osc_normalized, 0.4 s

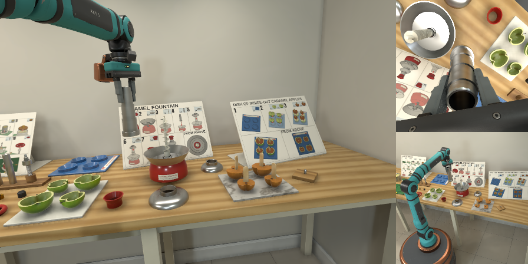R 571 209 312, 0 0 -100, -98 18 0, 39. Base. Camera 34 -339 337, 87 44 -21, 44 -89 -6

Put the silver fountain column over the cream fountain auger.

[0.271, -0.315, 0.368, 0.000, 0.000, 0.000, 0.48, 0.000, 0.000, 0.000]
